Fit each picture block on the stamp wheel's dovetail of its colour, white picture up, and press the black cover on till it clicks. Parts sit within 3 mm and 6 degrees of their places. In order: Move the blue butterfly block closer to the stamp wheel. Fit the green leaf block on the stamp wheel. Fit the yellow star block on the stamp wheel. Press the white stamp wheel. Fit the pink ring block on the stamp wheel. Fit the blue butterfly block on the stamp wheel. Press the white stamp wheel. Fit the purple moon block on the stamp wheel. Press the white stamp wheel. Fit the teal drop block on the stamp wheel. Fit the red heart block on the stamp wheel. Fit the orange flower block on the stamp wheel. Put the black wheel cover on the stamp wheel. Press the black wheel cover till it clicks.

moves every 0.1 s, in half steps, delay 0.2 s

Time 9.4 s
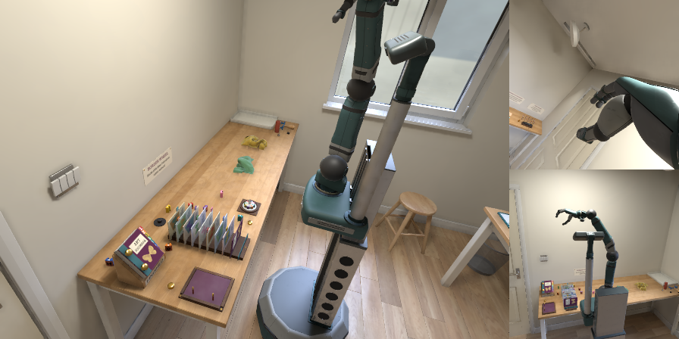C533 R538501415451569446458428445050t515514625i521578625m504580625e604560498

R417594455528504498500t500502500i500496500m500495500
R418596460528504496500t500503500
R419600466526504496500t500506499i500494499m500496499
R425602473526502496500t500502500i500499500m500499500
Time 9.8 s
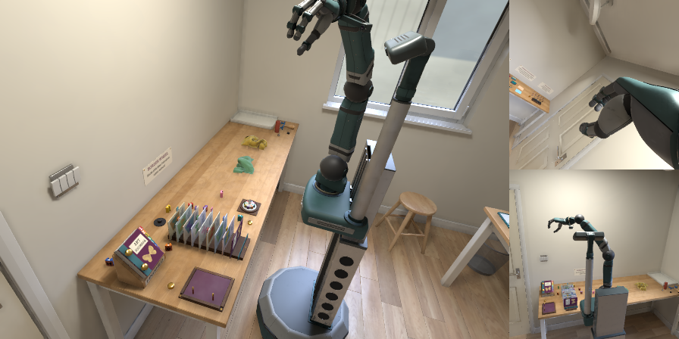C533 R518524404452580465455443431035t515521625i521571625m504571625e598559492

R427606477525502494500i500501500
R428610481525502494500
R430612487525500494500
R433614494527500494500
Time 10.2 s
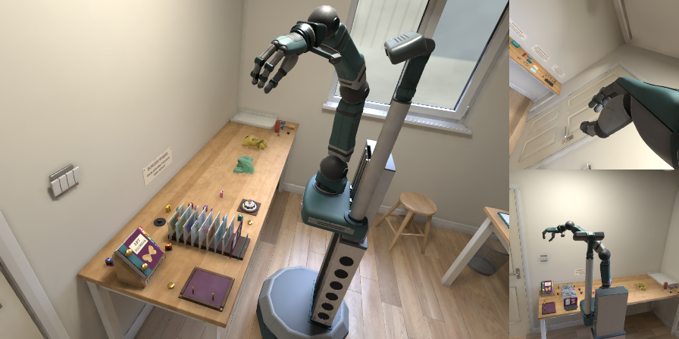C533 R504545400454586480453457423033t515523624i521571625m504571625e593560486

R438614497525498493500
R441618502525498493500
R444620508525498493500
R448622513523498491500
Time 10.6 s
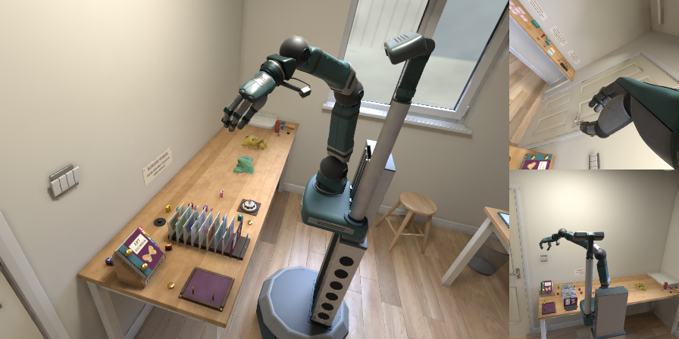C533 R489574400459591499452478415033t515523625i521571625m504571625e586561481

R452622516523498491500
R459624519523496491500
R464624524522496489500
R469624529522496489500
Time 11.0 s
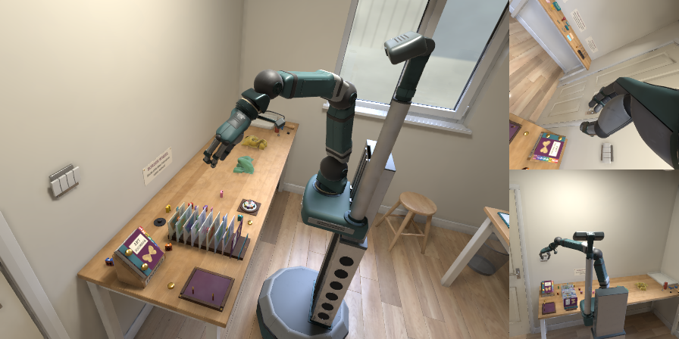C533 R480598403465593512453494412033t515523625i521571625m504571625e579563477

R472624533520494489500
R477624534520494489500
R484626538520494488500
R490626541519494486500
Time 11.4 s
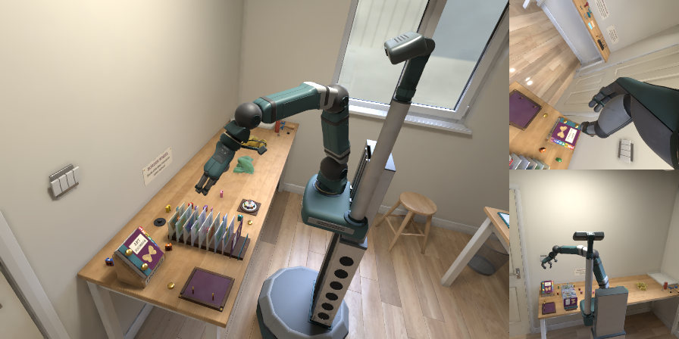C533 R474626410472592526456512411033t515523625i521571625m504571625e571566474

R495622542517494486500
R499612541516494488500
R502600538512494489500
R505584532510496492500
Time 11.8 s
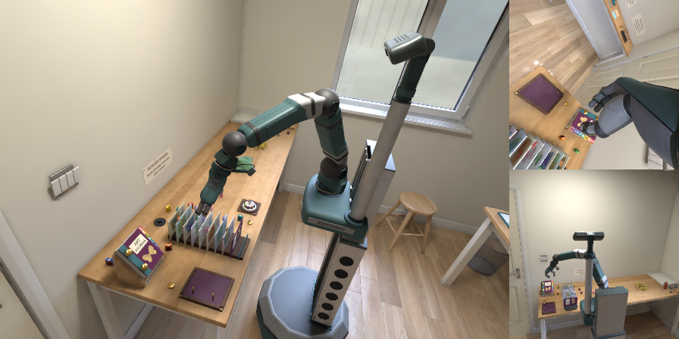C533 R473655420480590538463529412033t515523625i521571625m504571625e564570471

R508570527509496492500
R509554521
R505538513503498497500
R504520507
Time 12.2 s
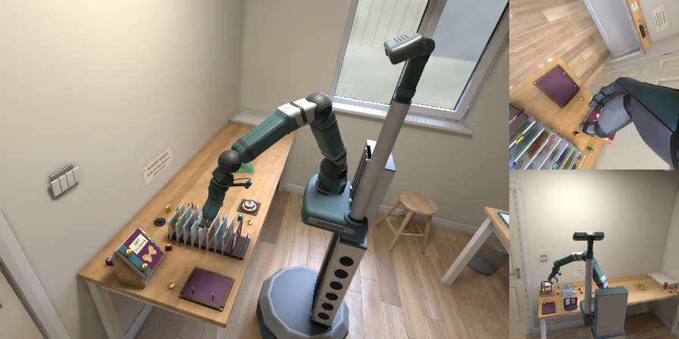C533 R475669426484589542467535413033t515523625i521571625m504571625e559572469

hold
hold
hold
hold
hold
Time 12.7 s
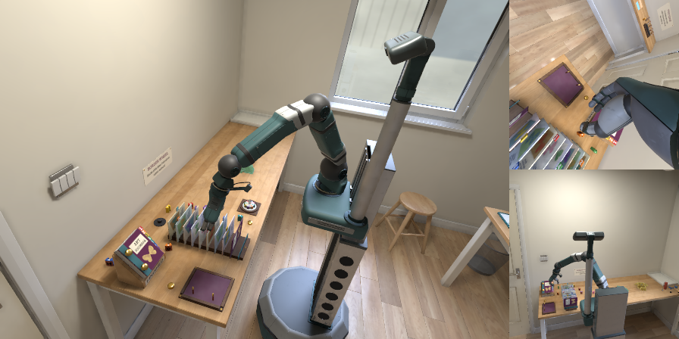C533 R475671426484589543468536413033t515523625i521571625m504571625e558573469

B501500506
B502500515
B504500527
B506500538
R500500498 B508500548
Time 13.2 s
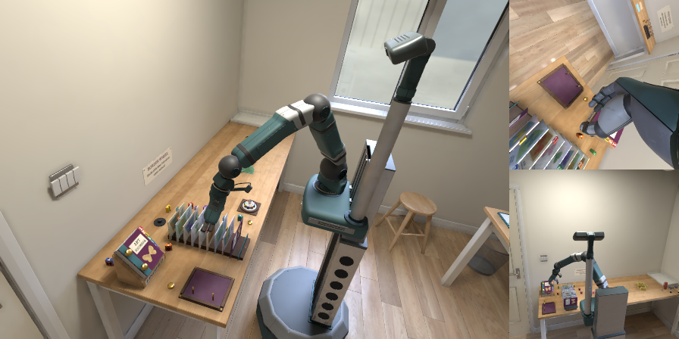C533 R477671421482589542471536411033t515523625i521571625m504571625e558573467

B509500556
R502500500 B510501564
R502500500 B511501570
B512501574
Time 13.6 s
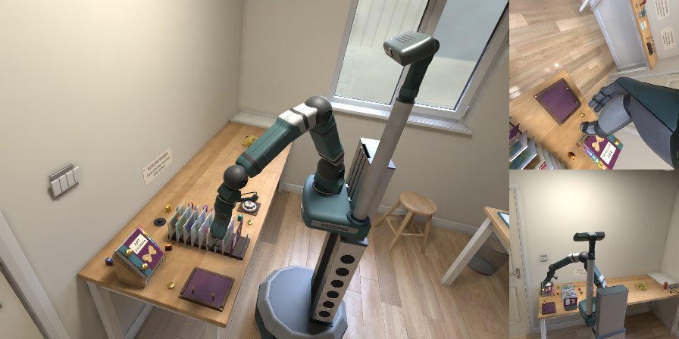C533 R486671400476589539486536408033t515523625i521571625m504571625e559573459

B513501576
B513501578
B512501578
B512501577
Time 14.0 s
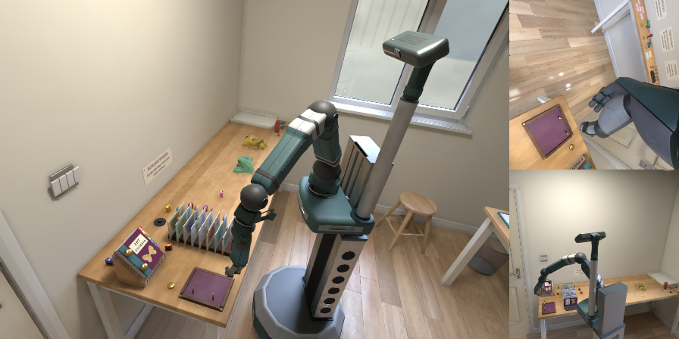C533 R502671377468589533505536407033t515523625i521571625m504571625e561573448

B512501574
B511501570
B510501563
B509501555
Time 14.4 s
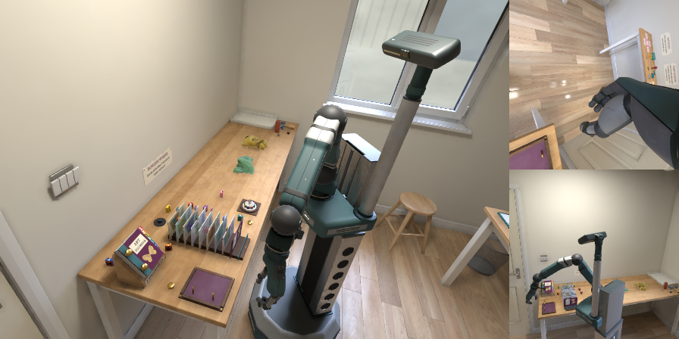C533 R525671356462589525526536411033t515523625i521571625m504571625e566573439

B508500546
B506500537
R498500500 B504500527
B502500516
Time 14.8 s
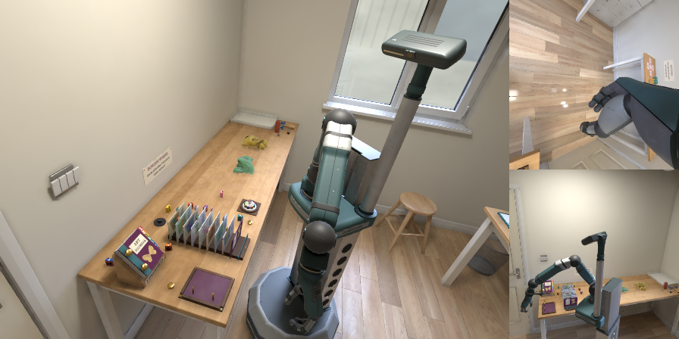C533 R544671344458589518541536416033t515523625i521571625m504571625e570573433

R498500502 B502500504
B504500493
B510500481
B516500470
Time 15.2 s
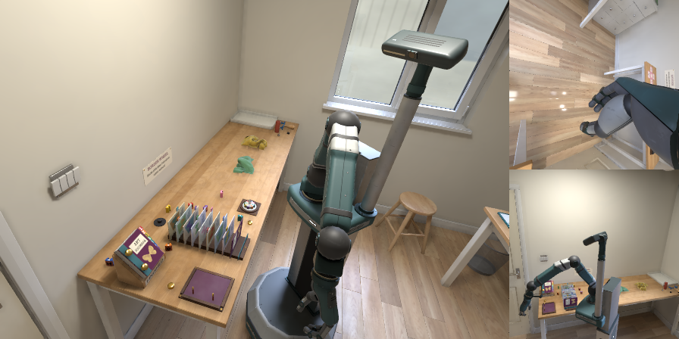C533 R546671342457589517543536417033t515523625i521571625m504571625e570573432

R496500499 B522499459
B528499449
R496500501 B533498441
B536498435
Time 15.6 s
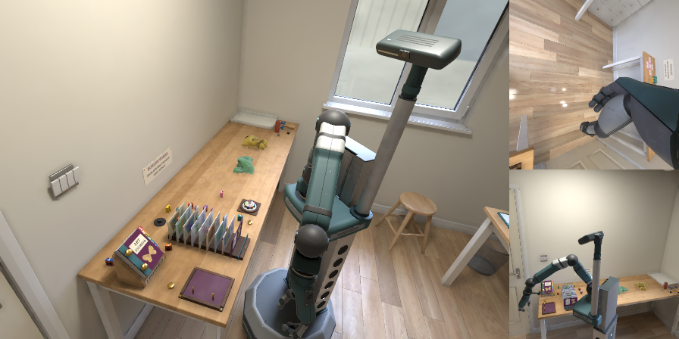C533 R522671345460589522533536413033t515523625i521571625m504571625e556573431

B539498429
B542497426
B544497421
R497500503 B544497421
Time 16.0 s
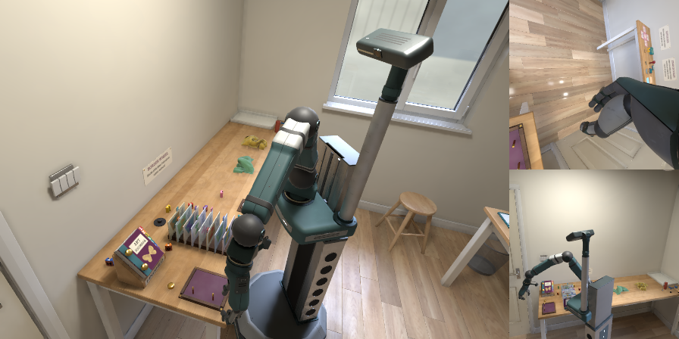C533 R484671354464589529517536408033t515523625i521571625m504571625e530573433

B543497423
B542497425
B539497430
B536497435
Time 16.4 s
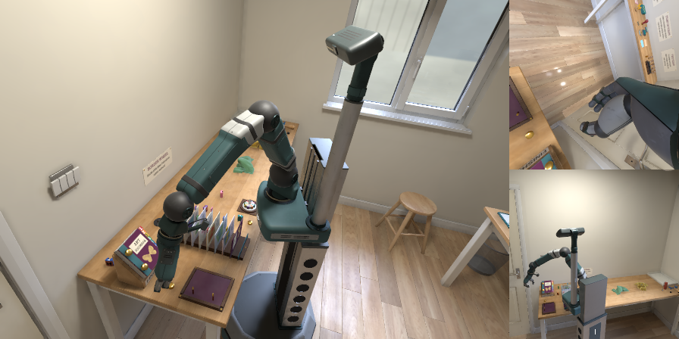C533 R439671376472589536495536407033t515523625i521571625m504571625e502573442

B532498443
R502498500 B528498452
B522499462
R502498500 B517499472
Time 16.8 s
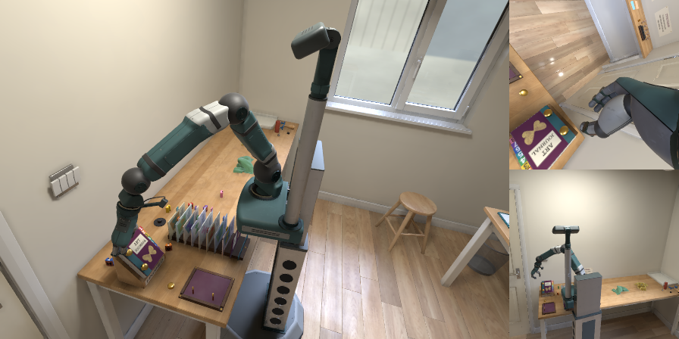C533 R407671401480589541477536410033t515523625i521571625m504571625e483573453

R504498499 B510499482
hold
R503500497
hold
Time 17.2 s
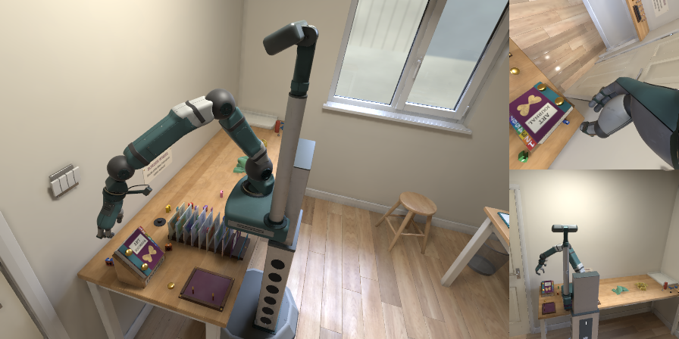C533 R395671413483589542470536412033t515523625i521571625m504571625e477573457

hold
hold
R500482500 B500500500
R498462500502500500500
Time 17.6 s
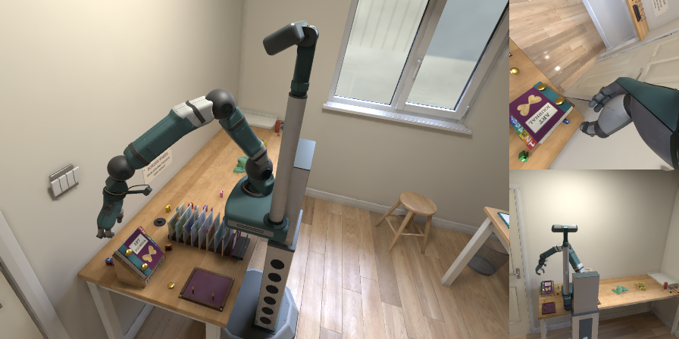C533 R396671412483589542470536412033t515523625i521571625m504571625e478573457

R487450505505498495500
R474458512510494490500
R459514517515492484500
R450576523516490480500
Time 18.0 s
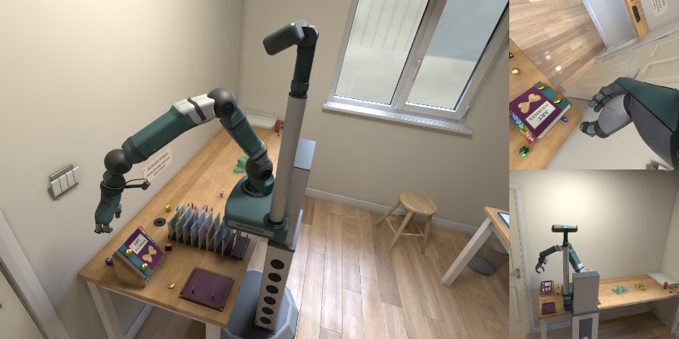C533 R394663413484588544472539412033t515523625i521571625m504571625e477573458

R448614526516490480500
R454624524514490481500
R460624523511490483500
R463622520509492484500
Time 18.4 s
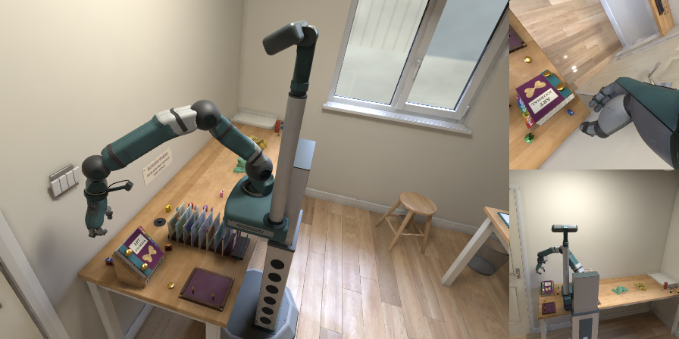C533 R383683418494583555487554417033t515523625i521571625m504571625e459589452

R469614519507494486500
R473604518506494489500
R478586513504494491500
R482570510504494491500
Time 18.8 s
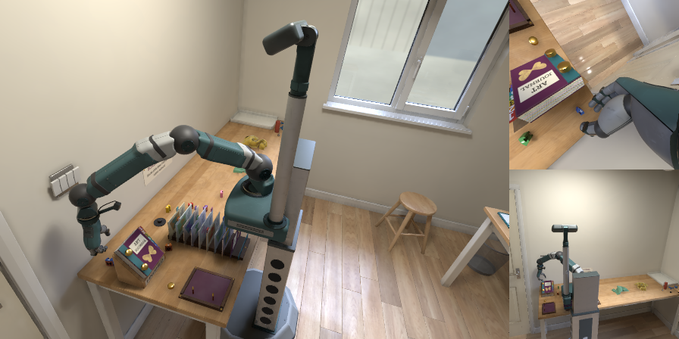C533 R376708423501580560498560420033t515523625i521571625m504571625e446611448

R487554507
R493538506502498498500
R497518503
hold
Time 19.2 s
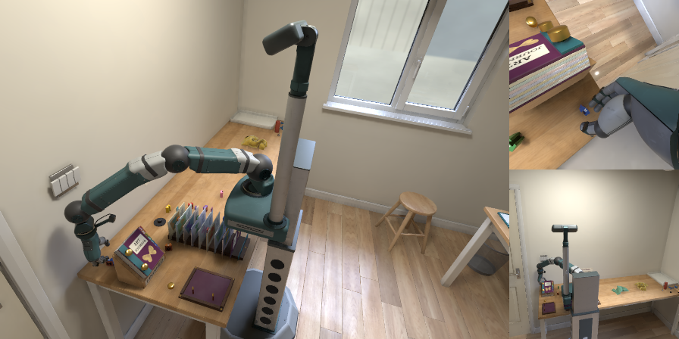C533 R374720424503579562503562421033t515523625i521571625m504571625e441625448

R500500500
hold
R500502500
R502510502500496500500
R504522501500494500500
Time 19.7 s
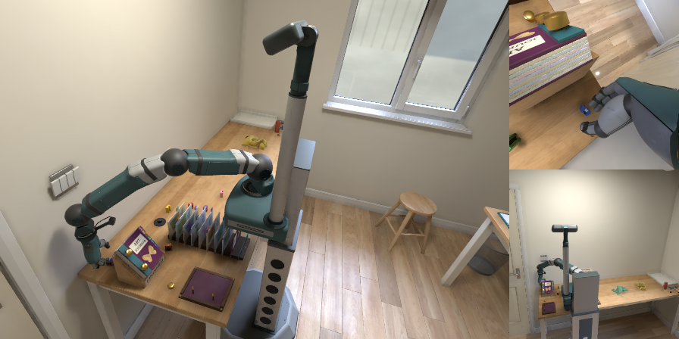C533 R373721424503579562503562421033t515523625i521571625m504571625e441625448

R504528499
R502530500
R500530500
R500530502
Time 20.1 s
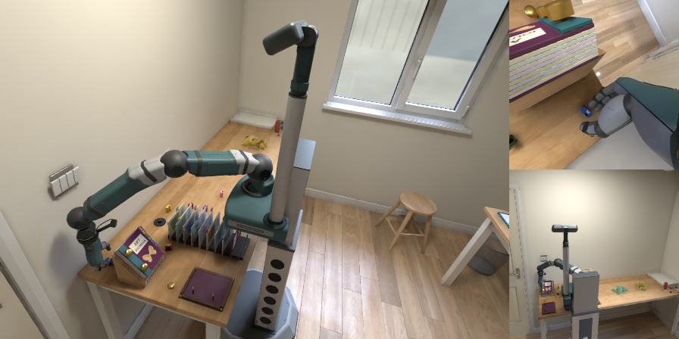C533 R374727424501579562506562421033t515523625i521571625m504571625e440628447

R500526500
R498520500
R500512500
hold
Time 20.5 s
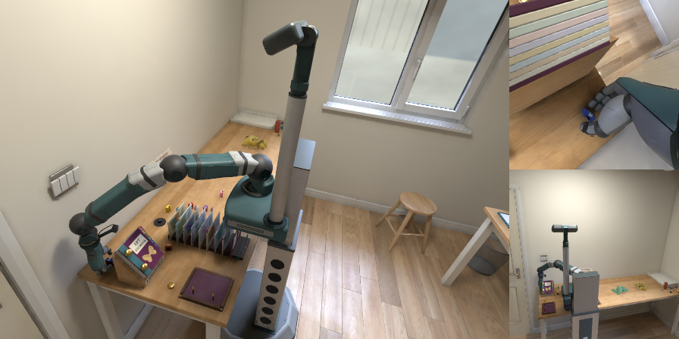C533 R374732424501579562506562421033t515523625i521571625m504571625e440633447

R500500500
Rt500506500i500495500m500495500
hold
Ri500495500m500495500
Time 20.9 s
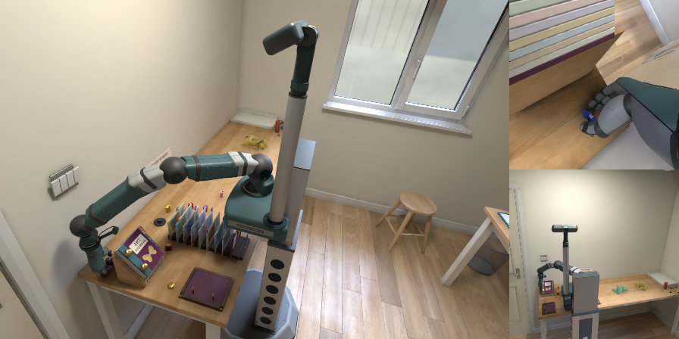C533 R374733424501579562506562421028t515525625i521569625m504568626e440633447

Rt500505500i500495500m500495500
Rt500505500i500495500m500495500
Ri500495500m500495500
Rt500505500i500495500m500494500
